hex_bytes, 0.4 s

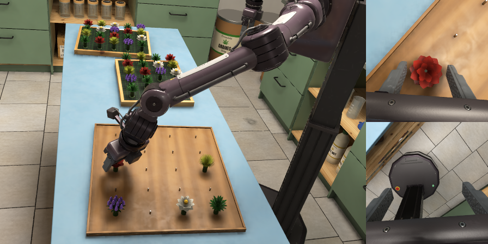R 354 575 1514, 0 100 0, 42 0 91, 110. L -88 738 811, -30 91 30, 71 0 71, 62. Base. Camera 780, 8 57 82, 99 -14 0

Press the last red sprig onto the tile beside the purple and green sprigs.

8057FF8018008008000008007FC8097EE80181FB51800800800
